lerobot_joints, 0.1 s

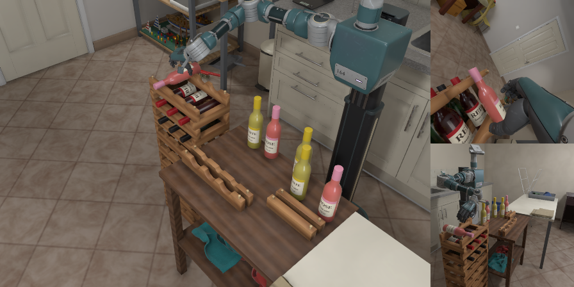R joints 76 87 -88 97 37 -96 81, 392 -621 228, -33 -28 -90, 29 -94 19, 73, tips 15 3 125, 21 91 126, 4 91 125, -13 92 122, -28 93 108. Torso joints 729. Base. Camera 1253 636 1146, -48 -57 -67, -76 65 -1
{"j1.pos": 75.9, "j2.pos": 86.6, "j3.pos": -88.4, "j4.pos": 96.9, "j5.pos": 37.4, "j6.pos": -95.6, "j7.pos": 80.8, "grip.pos": 76, "thumb_x.pos": 14.9, "thumb_y.pos": 2.5, "thumb_z.pos": 124.5, "index_x.pos": 21.3, "index_y.pos": 90.9, "index_z.pos": 125.7, "middle_x.pos": 3.7, "middle_y.pos": 90.8, "middle_z.pos": 125.1, "ring_x.pos": -12.7, "ring_y.pos": 91.6, "ring_z.pos": 121.7, "little_x.pos": -27.7, "little_y.pos": 93.1, "little_z.pos": 107.8, "t1.pos": 729.5, "forward.pos": 0.0, "left.pos": 0.0, "turn_left.pos": 0.0}

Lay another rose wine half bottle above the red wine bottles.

{"j1.pos": 76.2, "j2.pos": 88.3, "j3.pos": -87.0, "j4.pos": 102.3, "j5.pos": 37.4, "j6.pos": -90.0, "j7.pos": 79.5, "grip.pos": 77, "thumb_x.pos": 15.1, "thumb_y.pos": 3.1, "thumb_z.pos": 124.3, "index_x.pos": 21.0, "index_y.pos": 90.5, "index_z.pos": 125.7, "middle_x.pos": 3.7, "middle_y.pos": 90.6, "middle_z.pos": 125.1, "ring_x.pos": -12.7, "ring_y.pos": 91.8, "ring_z.pos": 121.7, "little_x.pos": -27.6, "little_y.pos": 92.7, "little_z.pos": 107.9, "t1.pos": 729.5, "forward.pos": 0.0, "left.pos": 0.0, "turn_left.pos": 0.0}
